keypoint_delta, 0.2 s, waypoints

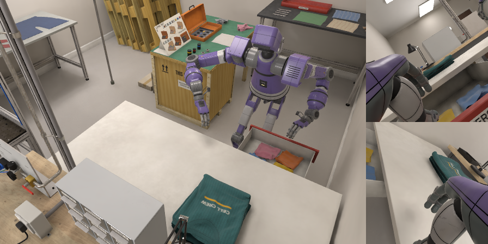R 117 1154 1298, 4 99 -13, 27 -14 -95, 61, tips 14 9 124, 21 85 125, 4 85 125, -13 85 122. L 659 1250 1256, -52 71 -48, 52 70 48, 34, tips 15 -22 124, 21 -71 126, 4 -71 125, -13 -72 122. Base. Camera 2067, -1 67 75, 100 2 0

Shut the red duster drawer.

R500500500499501504501500496t500500500i500500500m500500500r500500500 L506505535508505502505500494t500500500i500501500m500500500r500501500 B500500500
